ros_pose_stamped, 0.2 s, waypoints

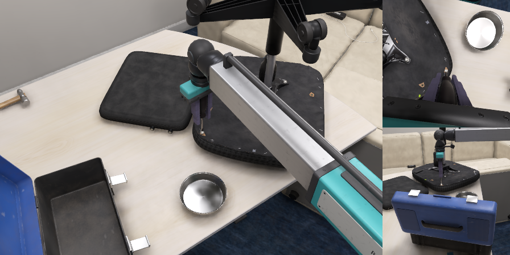R 930 -39 151, 1 0 -100, -5 100 0, 32. Camera 239 413 1070, 56 -33 -76, -54 -84 -3
pose: {position: {x: 0.9304, y: -0.0390, z: 0.1514}, orientation: {x: -0.027, y: 1.000, z: 0.000, w: 0.003}}
gripper: {position: 0.0317}

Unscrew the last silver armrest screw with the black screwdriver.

pose: {position: {x: 0.9305, y: -0.0390, z: 0.1515}, orientation: {x: 0.152, y: 0.988, z: 0.001, w: -0.002}}
gripper: {position: 0.0000}
